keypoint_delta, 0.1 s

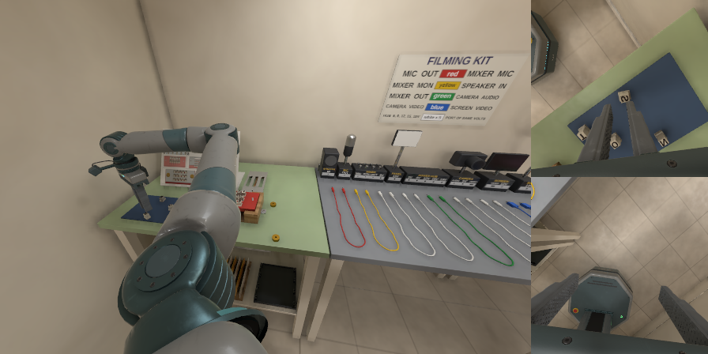R 447 269 56, 0 100 0, 50 0 -87, 128. L -476 461 545, 1 100 -1, -80 1 59, 23. Base. Head 60 31. Camera 526, 0 51 86, 100 0 0

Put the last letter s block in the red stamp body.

R501500500 L488517499497499499499500502 B500500500
